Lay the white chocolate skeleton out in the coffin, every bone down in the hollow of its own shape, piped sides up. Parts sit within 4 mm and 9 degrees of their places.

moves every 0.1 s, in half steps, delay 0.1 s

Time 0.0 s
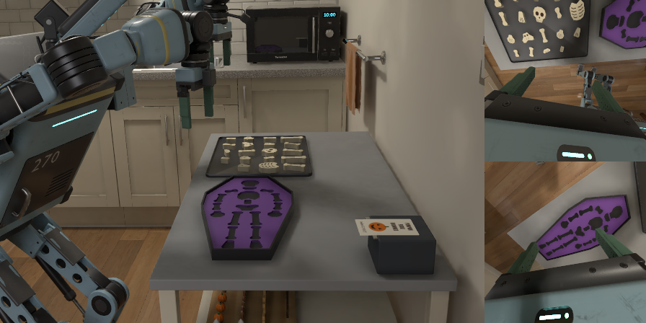C518 R472573567500600500537500593110e420531510 L483557665500600499463499407110e426523714

hold
B500501501
B501503503
B502507507
B502510511
B502514514
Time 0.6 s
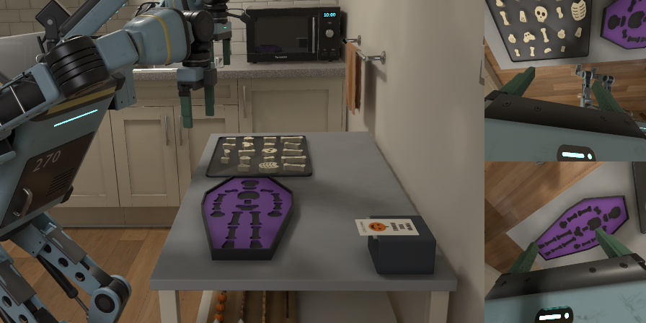C518 R473573569500600500536500593110e422531512 L483557667500600500464500407110e426523715

B503517517
B504520520
B505523523
B505526526
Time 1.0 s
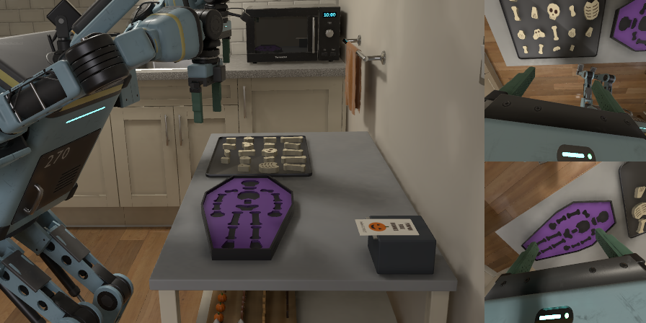C518 R478573581500600500531500595110e430531522 L483557680500600499469499405110e424523725

B505528528
B506530531
B506533533
B506535535
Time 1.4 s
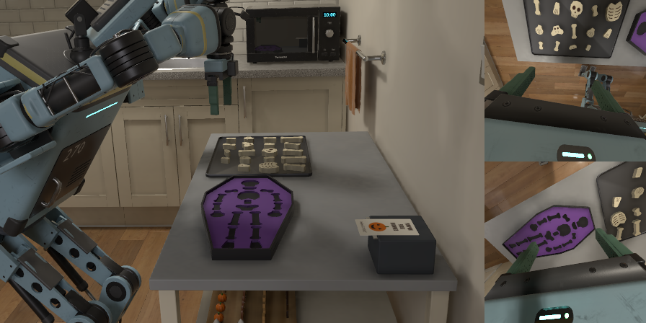C518 R487573605500600500522500598110e446531544 L482557704500600499478499402110e418523745

B507536536
B507537538
B507538539
B507539540
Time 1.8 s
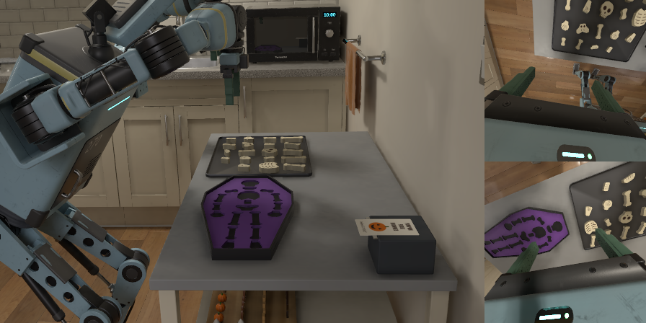C518 R494573633500600500511500599110e460531569 L478557731500600499489499401110e409523766

B507540540
B507540540
B507540540
B507539540
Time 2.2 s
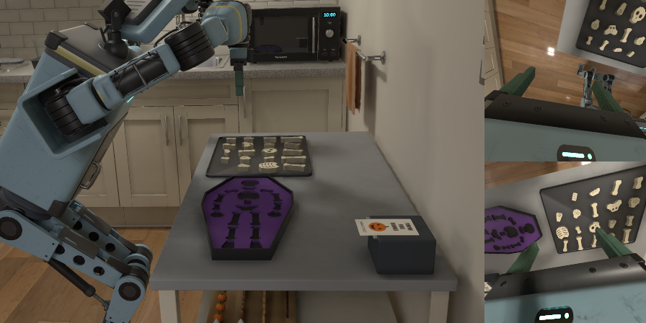C518 R497573665500600500499500600110e472531597 L470557760500600499501499400110e398523786

B507538539
B507537537
B506536536
B506535535
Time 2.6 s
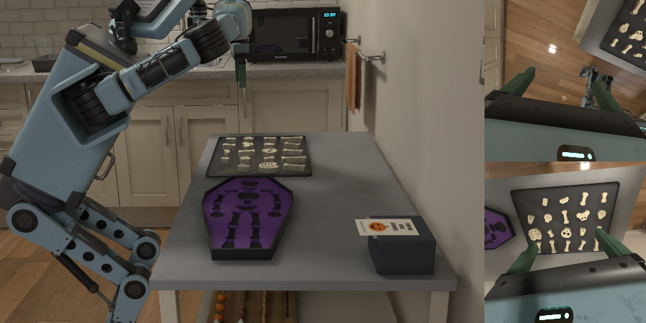C518 R497573696500600500487500599110e480531624 L459557787500600499513499401110e385523804

B506533533
B506530530
B505528528
B505525526
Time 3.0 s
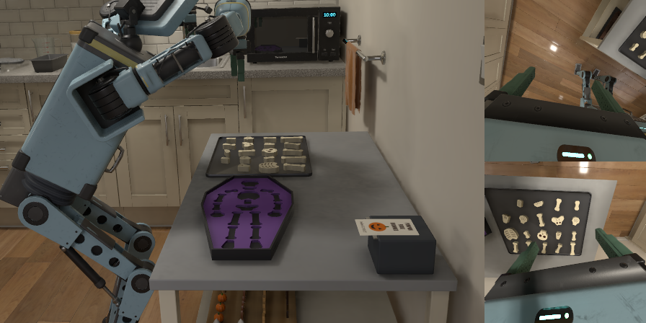C518 R495573721500600500478500598110e484531648 L448557808500600499522499402110e372523818

B505523523
B504520520
B503516517
B503513514
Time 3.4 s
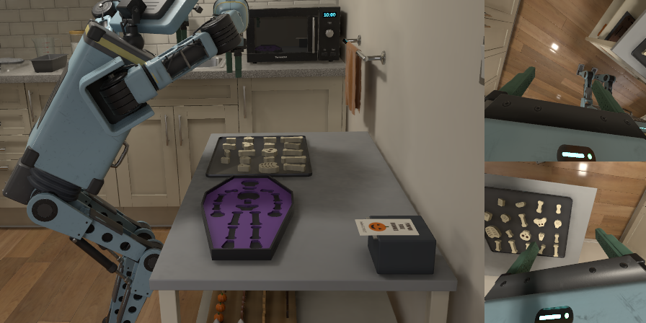C518 R491573739500600500471500596110e486531663 L439557822500600499529499404110e364523826

B502510510
B501507506
B501503503
hold
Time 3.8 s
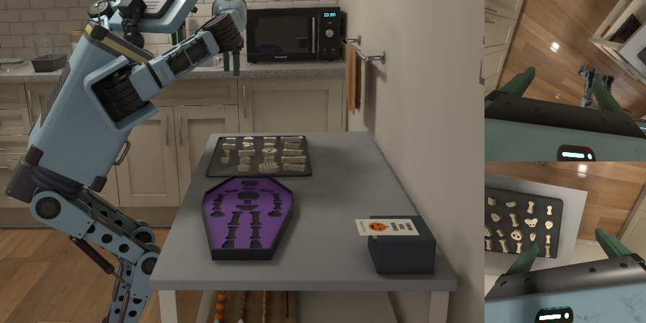C518 R489573745500600500469500595110e486531669 L435557828500600499531499405110e360523829

hold
hold
hold
R503500486500502500460
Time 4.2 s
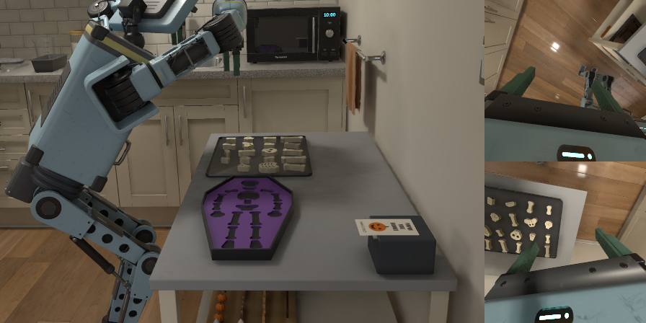C518 R490573745500600500469500595110e486531669 L435557827500600499531499405110e360523828

R510500469500502500460
R515500449500504500465
R520500433500504500500
R525500415500504500500
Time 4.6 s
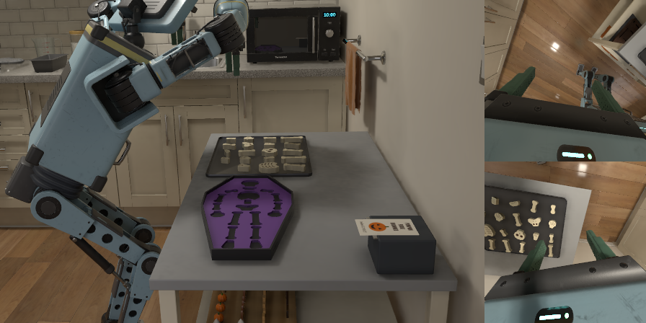C518 R492573737500600500471500596070e490531658 L435557828500600499531499405110e360523829

R528500403500506500500e515498407
R530500396
R530500394498504500500
R530500394498504502500
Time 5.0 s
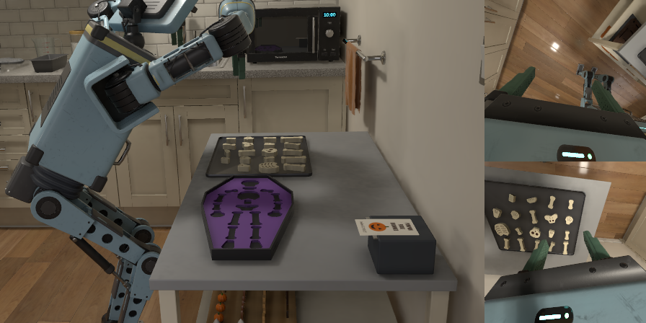C518 R498573716500600501474500597065e492532637 L435557828500600499531499405110e360523829

R530500396500506502500e494512401
R530504394500506500500
R530508396498504500500
R530518398498504500500
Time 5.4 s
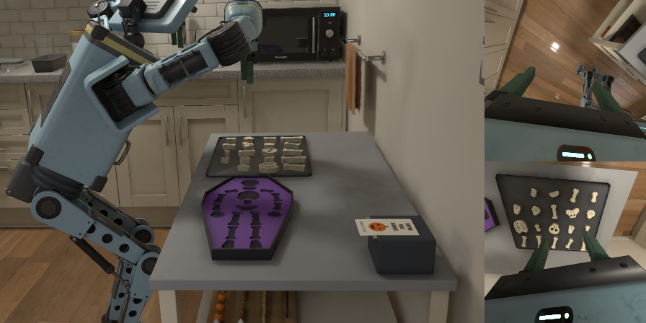C518 R505574693500600501478500598065e490536616 L435557828500600499531499405110e360523829

R530530400498506500500e479530417
R528544403e475534418
R525552409500504500500e472540422
R525564415500506500500e474546432
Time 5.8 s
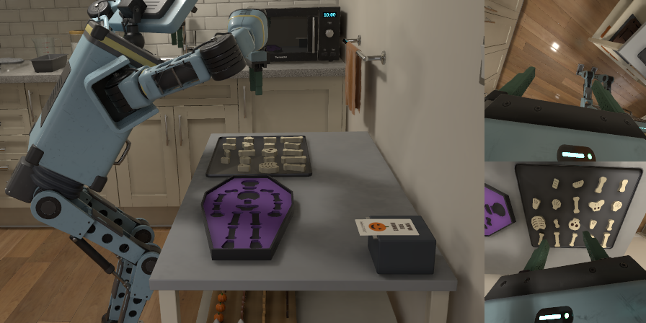C518 R511581672500600500481500598065e485544598 L435557828500600499531499405110e360523829

R522574423e473546440
R520584433498504500500e475540450
R515590443498506500500
R513596455500506500500
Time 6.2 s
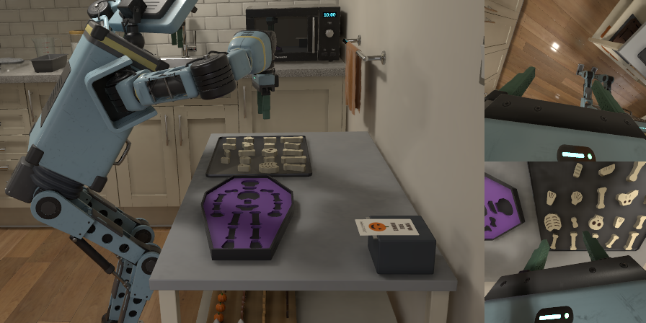C518 R516598656500600500485500599065e480554587 L435557827500600499531499405110e360523829

R510596465500504500500
R507586478500504500500
R503572488500504500500
R500552494500504500500
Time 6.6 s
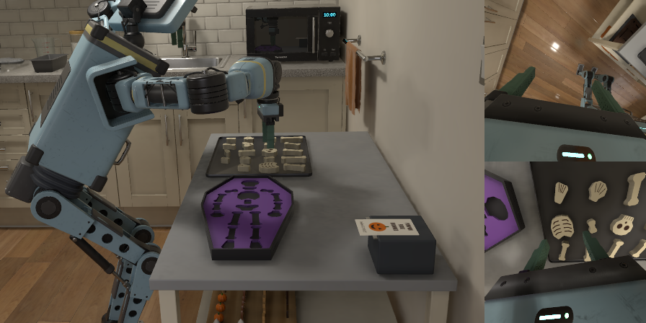C518 R518617650500600500488500599065e478561583 L435557827500600499531499405110e360523829

R500532498
R500516500500502498500
hold
hold
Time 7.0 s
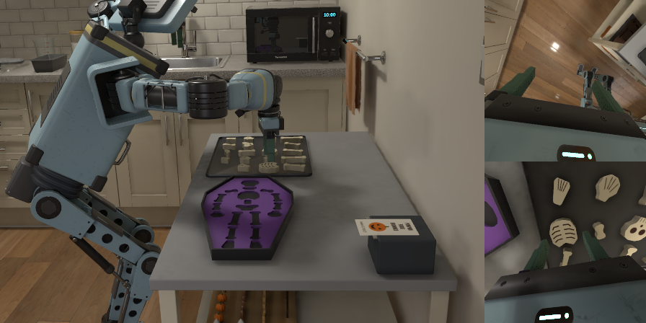C518 R518624649500600500490500599065e477563583 L435557828500600499531499405110e360523829

hold
R500512498500500502500
R498522496500498502500
R498528496e500502500
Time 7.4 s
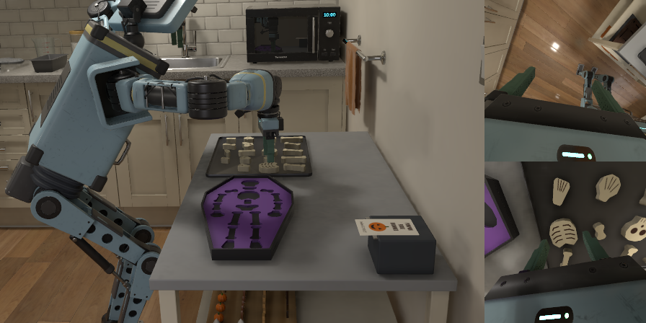C518 R518625649500600500490500599065e478564583 L435557828500600499531499405110e360523829

R500526498
R500520500
R500514500
R500506500
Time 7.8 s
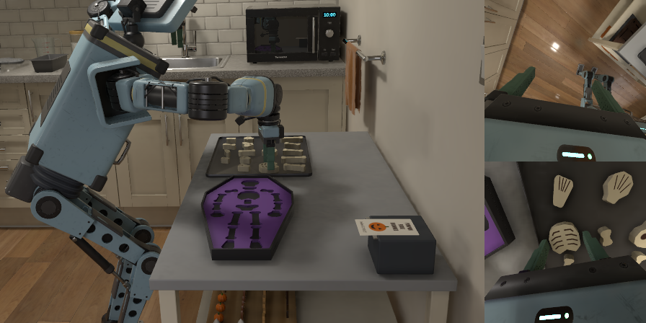C518 R518630649500600500489500599065e478564583 L435557828500600499531499405110e360523829

hold
R500500500
hold
R500500500500500500486
hold
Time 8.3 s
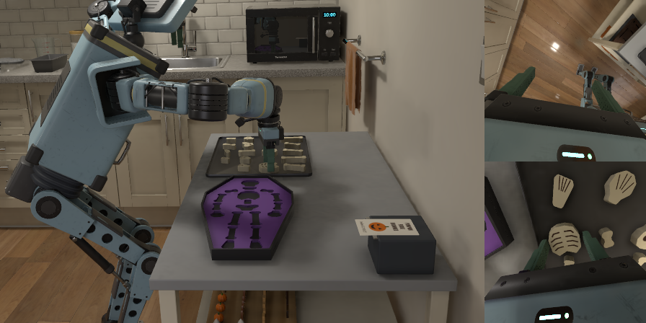C518 R518631649500600500489500599065e478565583 L435557828500600499531499405110e360523829

hold
hold
R500498500
R500488500502500500496
R500472498502502500500
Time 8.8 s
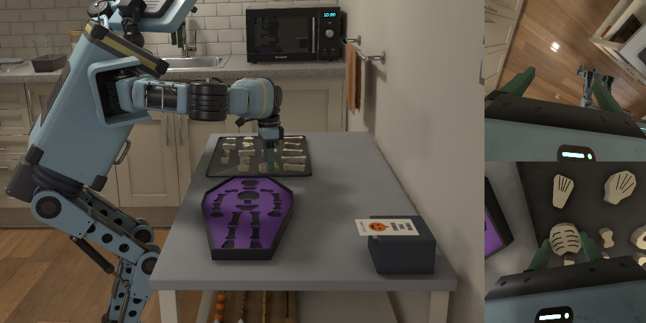C518 R518630649499600500489500599055e477564583 L435557828500600499531499405110e360523829

R497458488500516500500
R491450475498532500500
R487456455500546500500
R482470435500554500500
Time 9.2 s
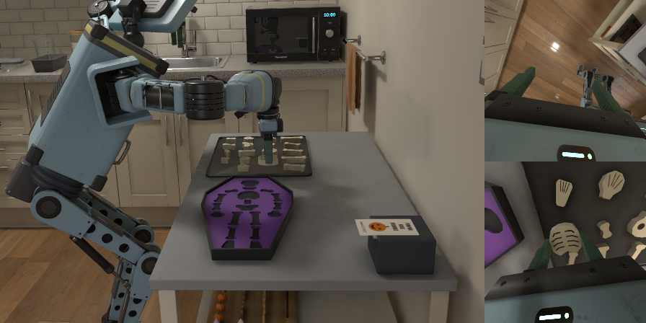C518 R517621645500600500505500600055e473563578 L435557828500600499531499405110e360523829

R478486425500556500500
R476496425500556502500
R476500425500556502500
R476500423498556500500
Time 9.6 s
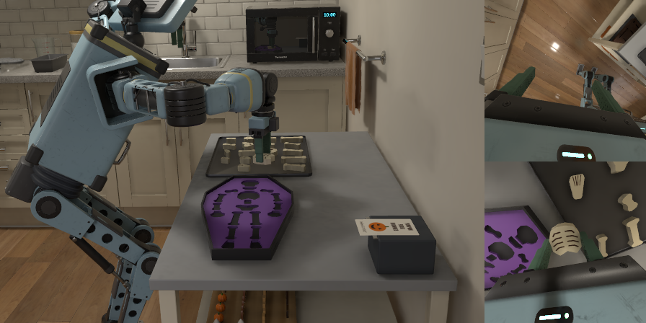C518 R512619629500600501546499589055e460565569 L435557827500600499531499405110e360523829

R476500423498556500500
R478500425500556500500
R478500425500556500500
R476500423500556500500e437518478
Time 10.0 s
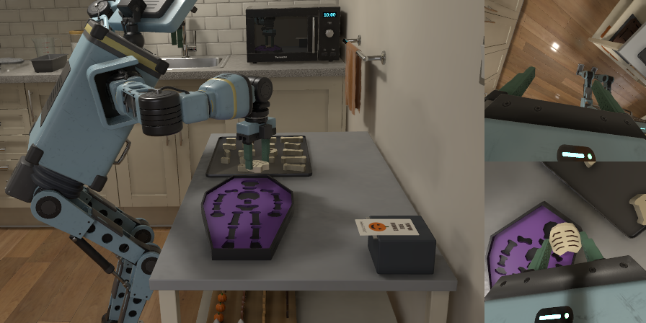C518 R507619612500600501578500562055e446567562 L435557828500600499531499405110e360523829

R476500423500556500500e439524480 Le502504500
R478502425500556502500
R482506433500556500500
R481512443498554502500
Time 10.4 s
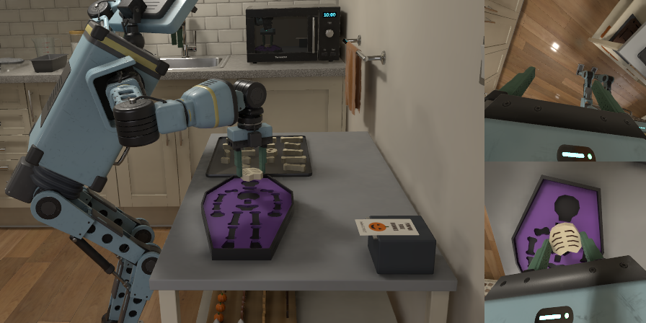C518 R502619596500600501597500524055e433571558 L435557827500600499531499405110e361524829

R488514461498546500500
R493516478500536500500
R497510490500520500500
hold
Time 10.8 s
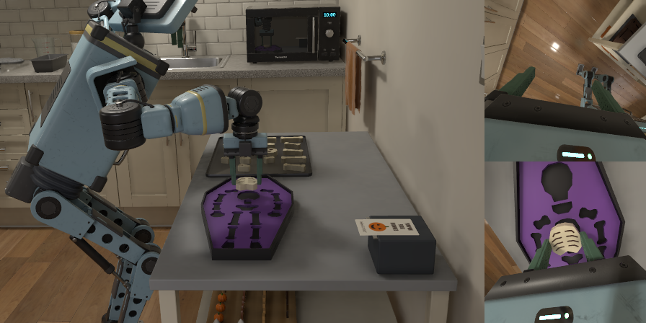C518 R500622588500600501600500493055e429572558 L435557828500600499531499405110e361524829

hold
R504508502500498500500
R508516504502496500500
R508520502
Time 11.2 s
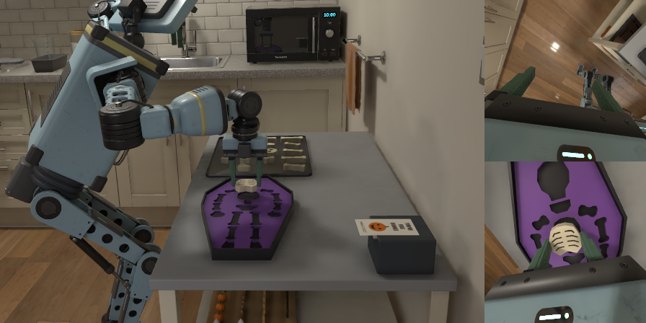C518 R501623589500600501600500493055e430572558 L435557828500600499531499405110e361524829

R506518502
R502516502e502508502
R500514500
R500512500
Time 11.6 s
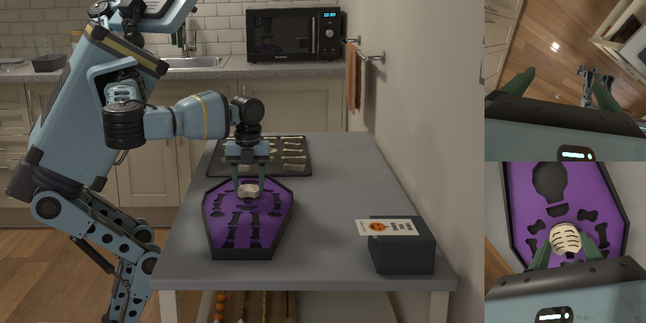C518 R502627589500600501600501494055e430573558 L435557828500600499531499405110e361523829

R500510500
hold
hold
R500502500502500500510
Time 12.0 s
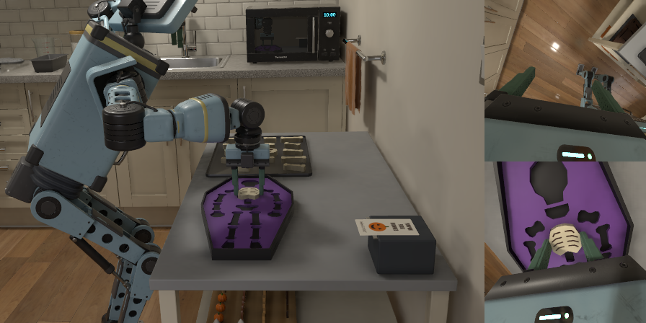C518 R502629589500600501600500494055e430573558 L435557828500600499531499405110e361523829

R500500500502500500505
hold
R500500500
R500498500
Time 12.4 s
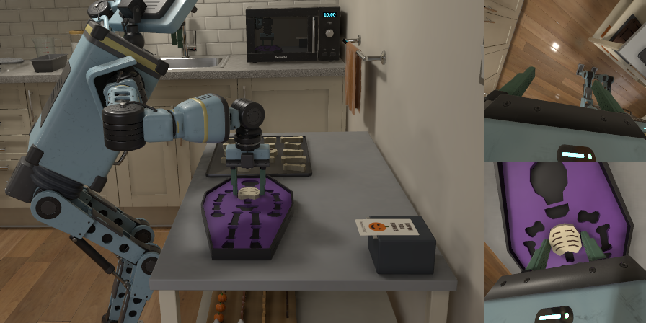C518 R502629589500600502600501494060e430573558 L435557828500600499531499405110e361524829

R500486500
R500472502
R499460518500510502500
R500456542500520500500
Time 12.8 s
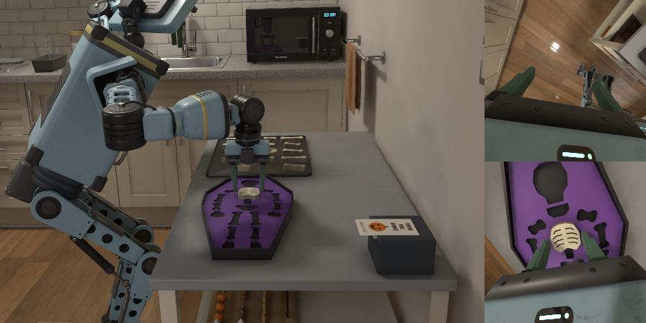C518 R501623590499600502600501491060e431572558 L435557827500600499531499405110e361524829

R502466572498526500500
R501480594498528500500
R502492606500530500500
R502498608500532500500
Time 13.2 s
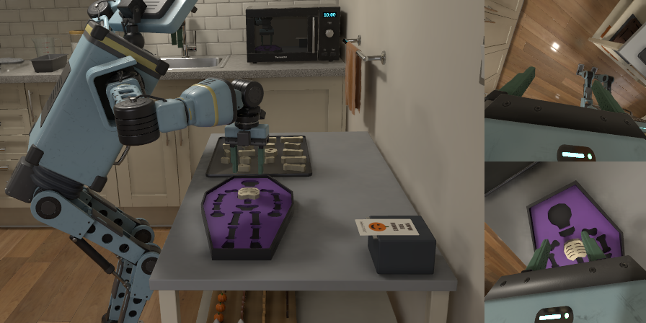C518 R502618609500600501596500471060e441569560 L435557828500600499531499405110e361523829

R500500610500534500500
R500500610502532500500
R500500610502532500500e582476543 Le500500500
R500500608500532500500
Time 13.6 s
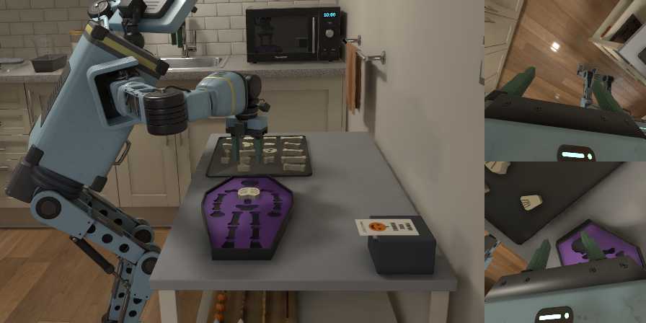C518 R501618630500600501587501451060e454566565 L435557828500600500531499405110e361523829

R502498608500532500500
R500500610502532500500
R502500610502534500500
R502500610500534500500e577480585
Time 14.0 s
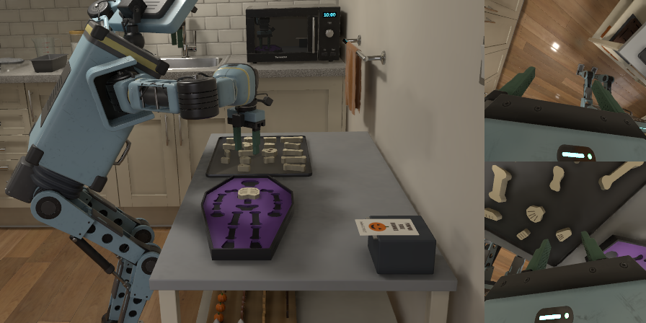C518 R501618656500600501571501430060e476560582 L435557827500600500531500405110e361523829

R502500610500532500500e571478590
R500498608500532500500e563482594
R500498608502532500500e554486599
R500500608502532500500e546488599
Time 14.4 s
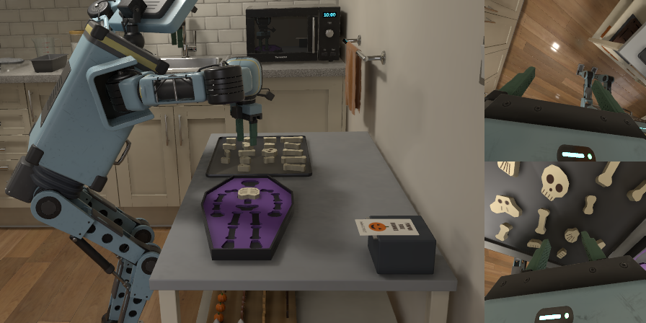C518 R501618677500600500555500416060e488557598 L435557828500600500531500405110e361523829

R500502606500532500500
R502504602500532498500
R501512588500532498500
R500520568500530500500
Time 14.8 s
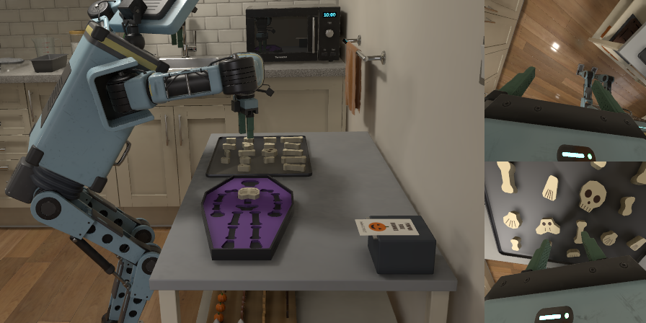C518 R501619700500600500533500406060e497555620 L435557828500600500531499405110e361524828

R500522542502526500500
R501522520502520500500
R502514506
R500504502500504500500
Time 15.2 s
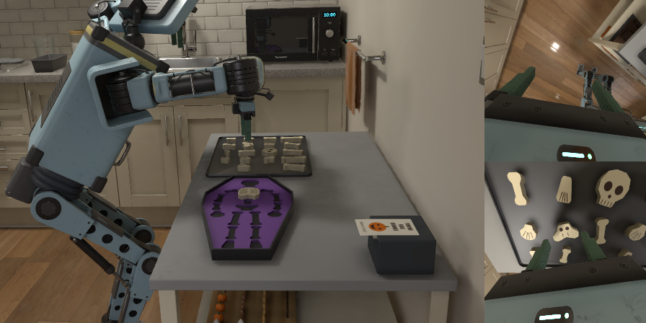C518 R501624708500600500516500401060e499558630 L435557827500600499531499405110e361524829

hold
R500500500
R500502500500500500505
R500512498
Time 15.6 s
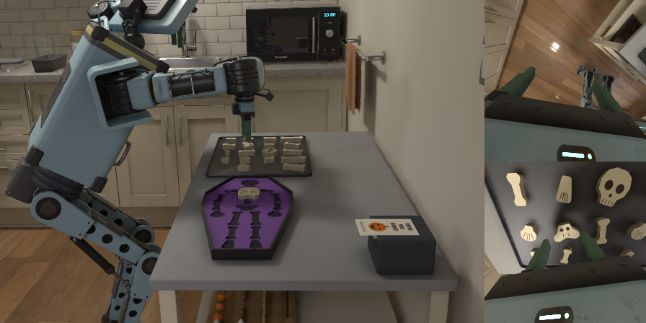C518 R501624708500600500515500401061e499558631 L435557828500600499531499405110e361524829

R498522498500498498500
R498526498
R498526498
R500520500e500502502
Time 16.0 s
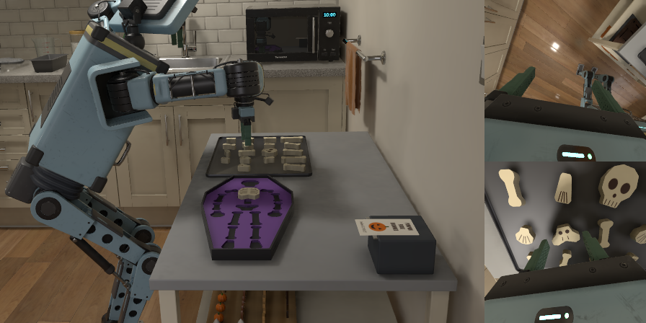C518 R501629707501600500516500401065e499561631 L435557828500600499531499405110e361524829

R500514500
hold
hold
R502498500500500500500
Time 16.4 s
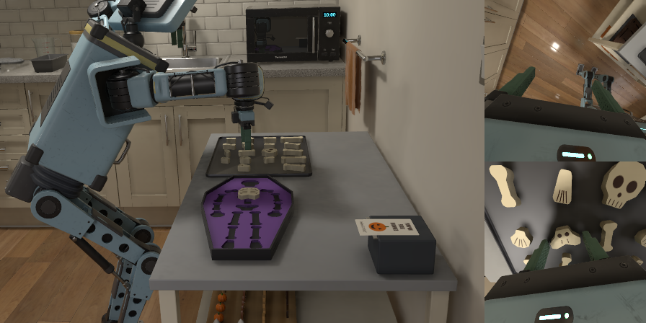C518 R501631707501600500516500401065e499560631 L435557828500600499531499405110e360523829

hold
R500500500500500500486
hold
hold
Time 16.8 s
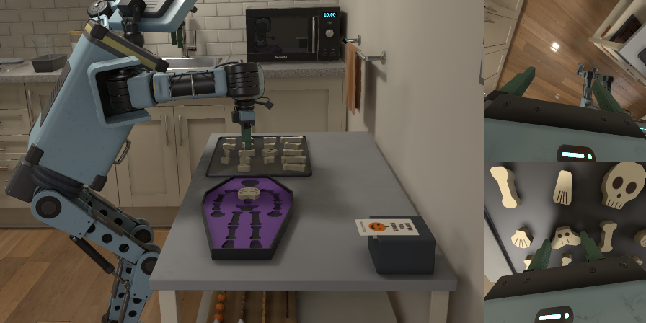C518 R501631707501600500516500401055e499560631 L435557828500600499531499405110e360523829

hold
R500498500
R500484500
R500470498500502500500
R499458480500512500500
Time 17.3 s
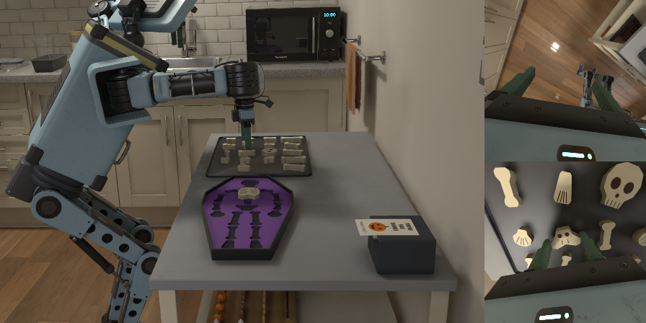C518 R501628707501600500516500401054e499560631 L435557828500600499531499405110e360523829

R501454454500522500500
R500462424500532500500
R500480402500536502500
R498494390500538502500
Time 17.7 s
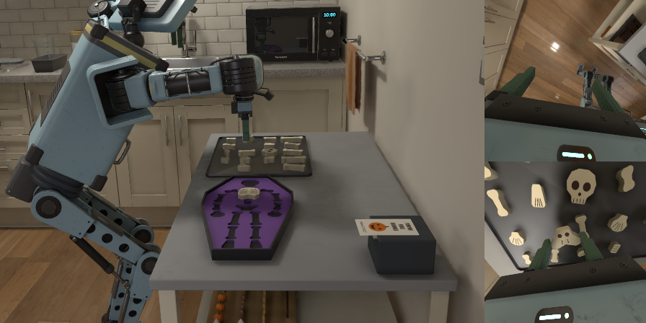C518 R501620692501600501494501400054e495556615 L435557828500600499531499405110e360523829

R499498386498540500500e456500395
R499500386498540500500e448502397
R499500388498538502500e442510400
R499500388500538500500e431512404
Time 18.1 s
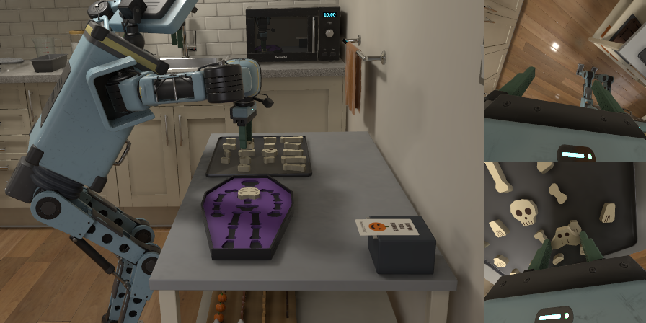C518 R501620668500600500465500406054e484557592 L435557828500600499531499405110e360523829

R499502388500538500500
R499500388498538500500
R499498388498538500500
R499500386498538500500
